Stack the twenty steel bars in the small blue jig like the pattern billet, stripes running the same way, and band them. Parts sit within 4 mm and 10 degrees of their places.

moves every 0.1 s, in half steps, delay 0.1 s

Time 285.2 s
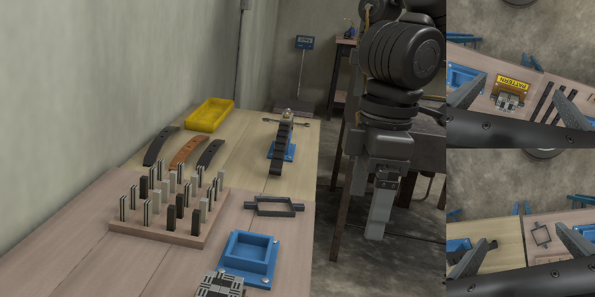C521 R589561502500600500488500401110e651489514 L554571378500600500488500401110e609498344

hold
B503500502
B511500506
B523500512
B535501518
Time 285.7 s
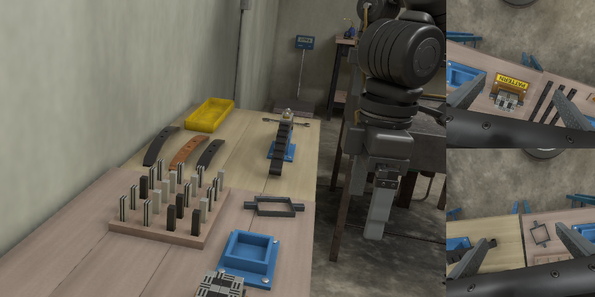C521 R584561501499600500490500401110e645489514 L552570376499600500490500401110e605498343

B546501523
R491504496 L491506496 B554501527
L497502497 B561502529
B566502534
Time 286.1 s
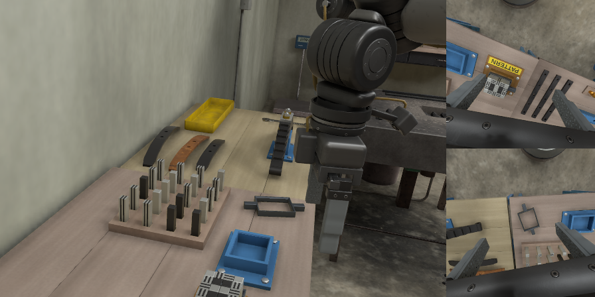C521 R559562494500600500496500400110e624489511 L534571367500600500496500400110e593498339

B569502534
B569502534
B567502534
R502498499 B564502533
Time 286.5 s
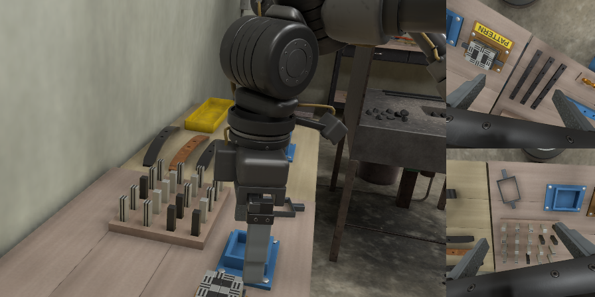C521 R521562480500600500506500400110e585489504 L510571352500600500506500400110e572498329

B558502529
B550501525
B542501520
R505498503 B531501515
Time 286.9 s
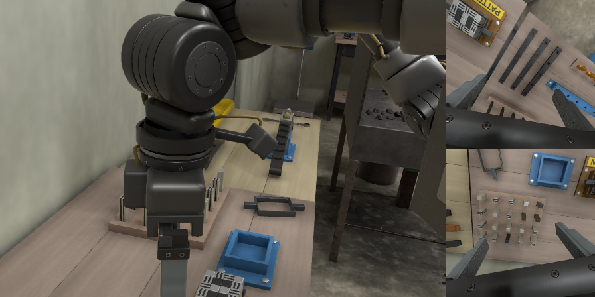C521 R492562466500600500514500401110e552489494 L491571337500600500514500401110e554498319

L505496503 B519501510
R507496502 L505496503 B508500503
hold
hold
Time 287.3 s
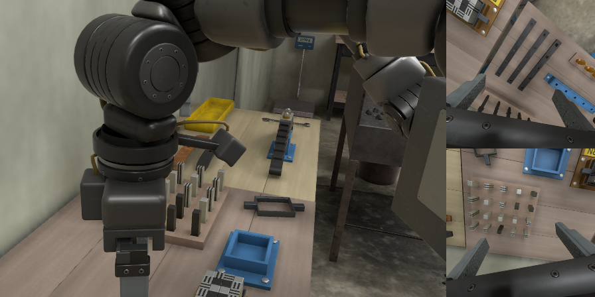C521 R483562462500600500517500401110e540489490 L485571332500600500517500401110e548498315

hold
R498502499
hold
hold
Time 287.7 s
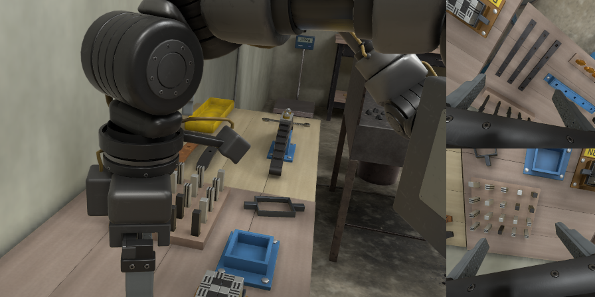C521 R484562462500600500517500401110e540489491 L486571333500600500517500401110e548498315

hold
hold
hold
hold
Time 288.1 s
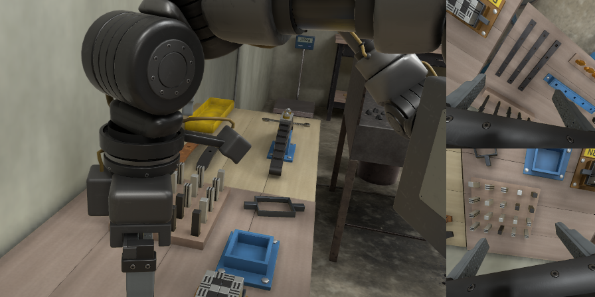C521 R484561462500600500517500401110e540489491 L486571333500600500517500401110e548498315

R500496500 L500496500
R500486500e500486500 L500486500e500486500
R502472499e500472500 L502472499e500472500
R502458499e500460500 L502458499e500460500
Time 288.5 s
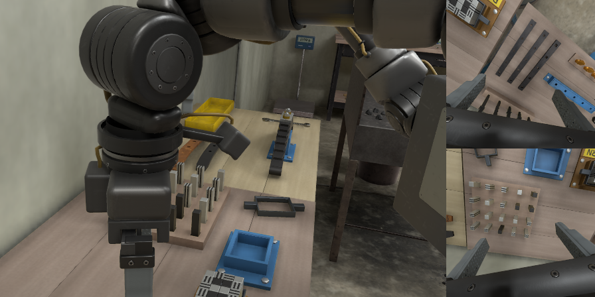C521 R484560462500600500517500401110e540488490 L486569333500600500517500401110e548497316

R502448499e501454498 L502448499e501456504
R500446500e501452496 L500448500e502452506
R500454500e499456498 L500454500e501456502
R500460500e500458500 L500460500e500458500
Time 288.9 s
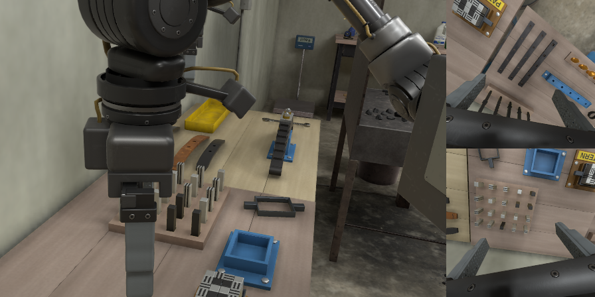C521 R484549462500600500517500401110e541479490 L486559333500600500517500401110e548488316

R500458500e500458500 L500458500e500458500
R500456500e500458500 L500458500e500458500
R502458499e500458500 L501458502e500458500
R502460499e500458500 L500458500e500458500
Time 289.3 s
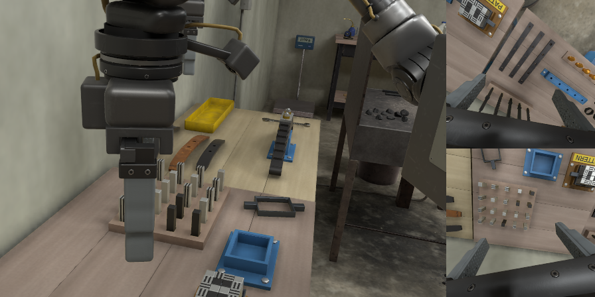C521 R484540462500600500517500401110e541470490 L486550333500600500517500401110e548479316

R500458500e500458500 L500458500e500458500
R500456500e500458500 L500456500e500458500
R500456500e500458500 L500458500e500458500
R502462499e501460502 L502462499e499460498
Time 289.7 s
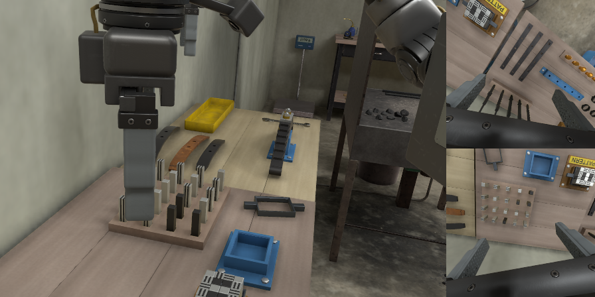C521 R484532462500600500517500401110e541461490 L486541333500600500517500401110e548471316

R500470500e497464505 L502470499e498464494
R500484500e497476505 L500482500e496476493
R500494500
hold
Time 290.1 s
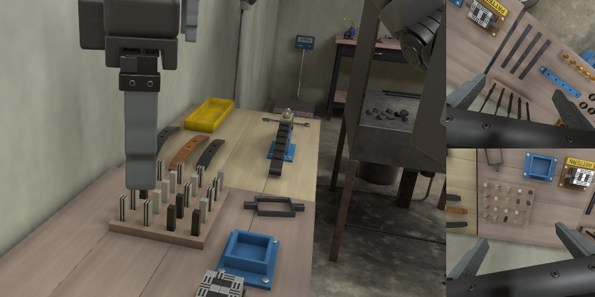C521 R484526462500600500517500401110e540454490 L486536333500600500517500401110e548463316

hold
hold
hold
R503504503500496500500
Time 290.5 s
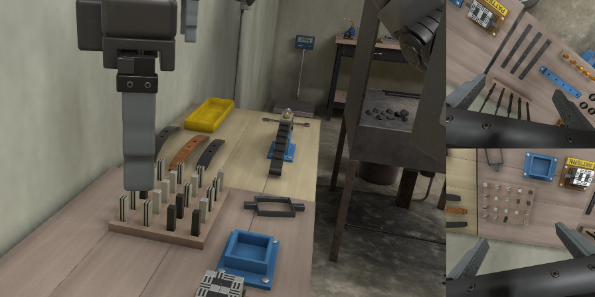C521 R484527462500600500517500401110e540454491 L486536333500600500517500401110e548463316

R504514507500490500500
R508536521500478500500
R512556536500464500500
R518572547500452500500
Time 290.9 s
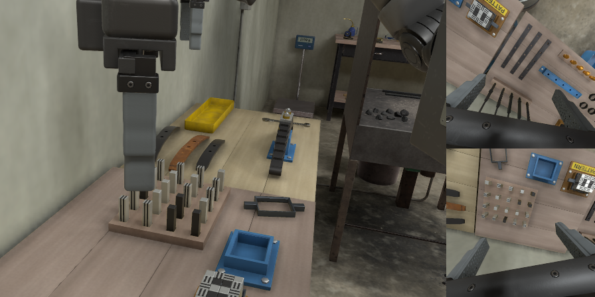C521 R485532465500600500527500404110e540455493 L486536332500600500517500401110e548463316

R521582552500446500500
R521586552500444500500e502552566
R521586552500444500500e502558564
R521586552500444500500e502566566
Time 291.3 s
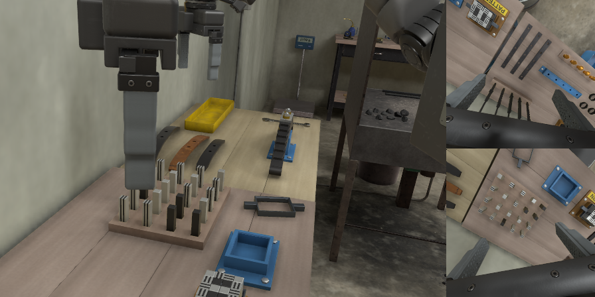C521 R489549475500600500562500421110e541464506 L486536333500600500517500401110e548463316

R521584552500444500500e505566561
R521584552500444500500e506570559
R521586552500444500500e509568554
R519578546500450500500e509568547
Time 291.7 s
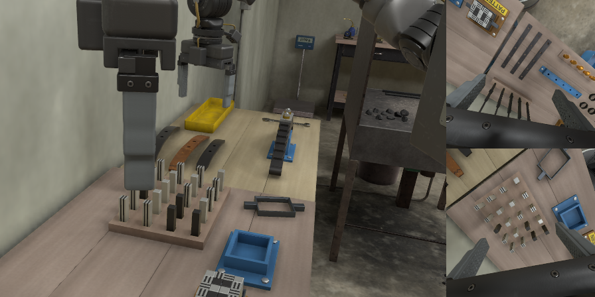C521 R494567486500600500588500452110e541478519 L486536333500600500517500401110e548463316

R515564539500458500500
R511542526500472500500
R506522513501484502500
hold
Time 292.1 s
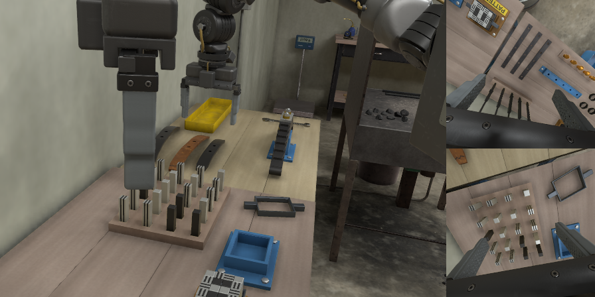C521 R496579493500600500597500476110e543489526 L486536333500600500517500401110e548463316

R502500499
hold
hold
R501504496500500500460
R501512487500500500460
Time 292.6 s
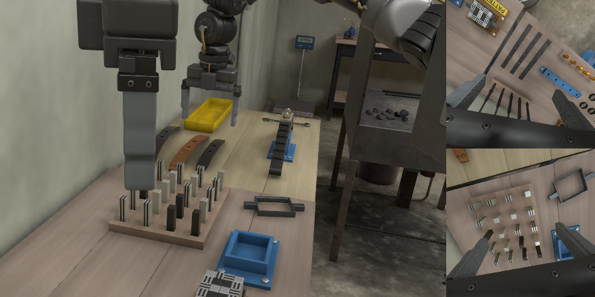C521 R497579494499600500598501478110e544489527 L486536333500600500517500401110e548463316

R501532466500500500460e476524488
R502552448500500500460e463536479
R502570433500500500460e451546468
R501578423500500500460e448550463
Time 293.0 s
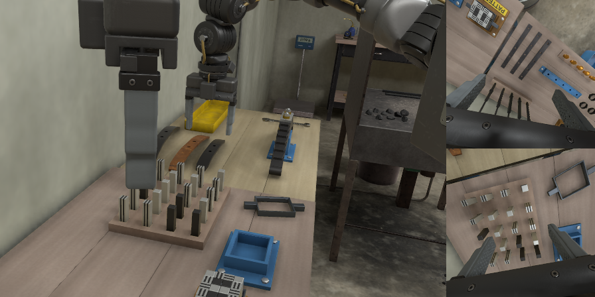C521 R497585488500600500598500478080e539493525 L486536333500600500517500401110e548463315

R502580420500500500460
R502580420
R502574427
R503562439498500501500 L502500499
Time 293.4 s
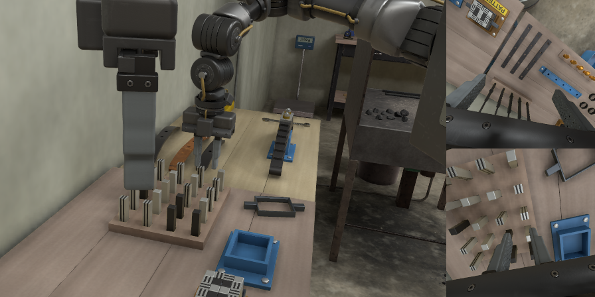C521 R497602471500600501598500478026e528503515 L486536333500600500517500401110e548463316

R503540460e478536473
R500522479e491530492
R500524494
R502532499
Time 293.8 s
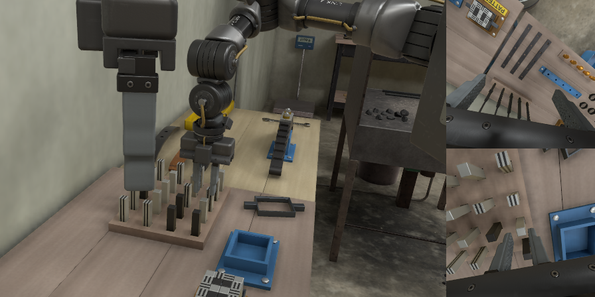C521 R497611462500600500598500478026e522511508 L486536333500600500517500401110e548463315

R500526500
R500518500
R500508500
hold
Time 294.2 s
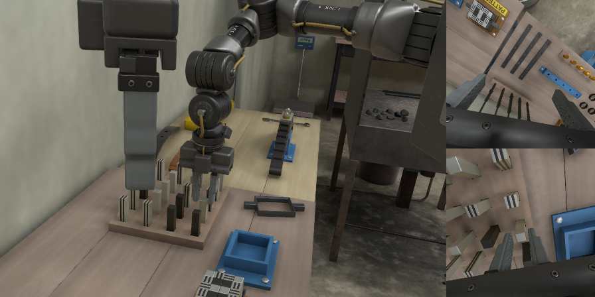C521 R497617462500600500598500478026e522514508 L486536333500600500517500401110e548463315

hold
R500500500500500500485
R500500500
hold
hold
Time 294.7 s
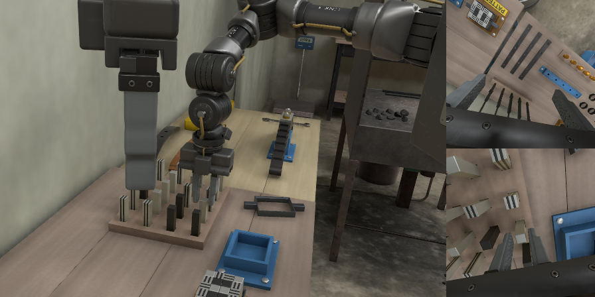C521 R497617462500600500598500478023e522515507 L486536333500600500517500401110e548463315

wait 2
R500498500500500500494
R500490500
R500480500
R502464499
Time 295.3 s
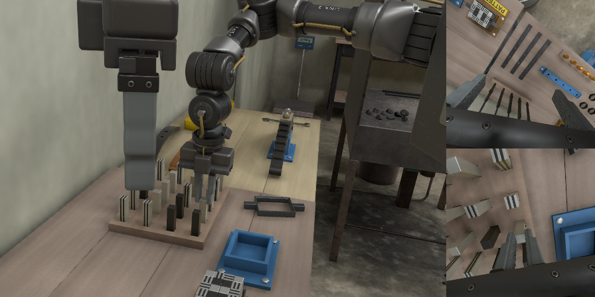C521 R497616462500600500598500478016e522515508 L486536333500600500517500401110e548463315

R502454499
R503452495
R509458489
R519464472
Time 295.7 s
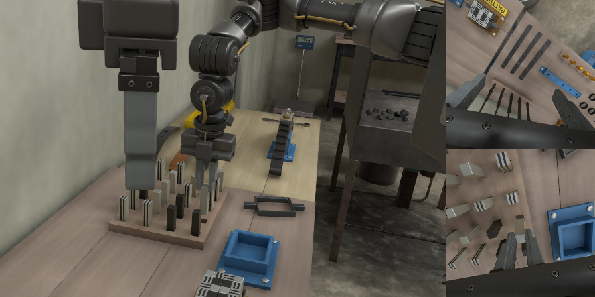C521 R498607462499600500598500478016e523510509 L486536333500600500517500401110e548463315

R531468456
R542470442e484476467
R546474435
R547476432
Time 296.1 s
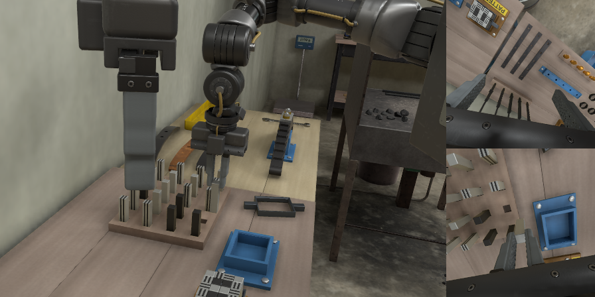C521 R505601452499600500598501478016e521506505 L486536333500600500517500401110e548463315

R549480432
R550484434
R548488434
R543490440
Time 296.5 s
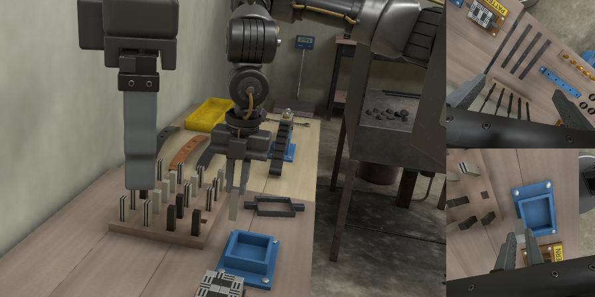C521 R515597438499600500598501478016e516503495 L486536333500600500517500401110e548464316

R537492448e483486447
R526494466
R514496484
hold
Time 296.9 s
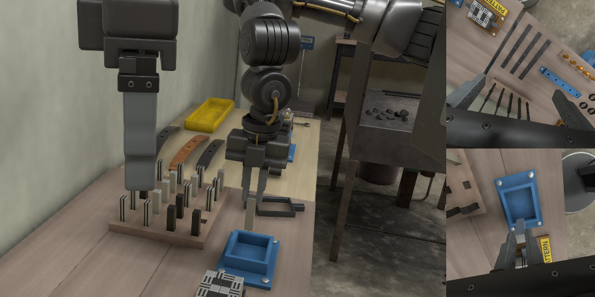C521 R521596429499600500598501478016e513501483 L486536333500600500517500401110e548463316

R502498499
hold
hold
R515512494
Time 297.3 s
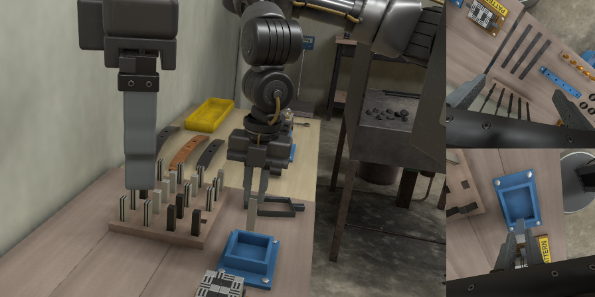C521 R522596429500600500598500478016e513501482 L486536333500600500517500401110e548463315

R530526489
R533540484
R522548483
R511552488
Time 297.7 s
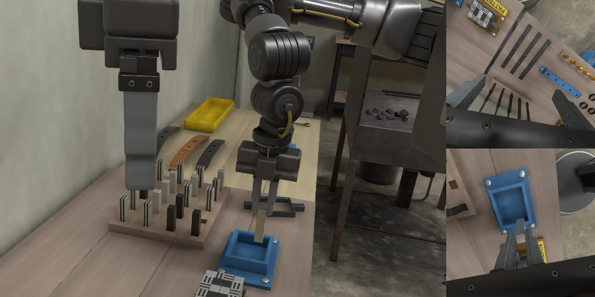C521 R527604426500600500598500478016e510507477 L486536333500600500517500401110e548463315

R505552495
R502548499
R500540500
R500528500
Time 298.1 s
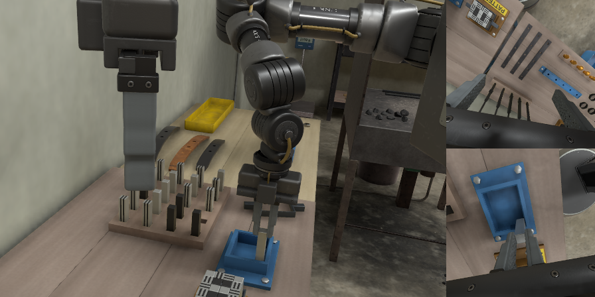C521 R528613425500600500598500478016e509515476 L486536333500600500517500401110e548463315

R500516500
hold
hold
hold
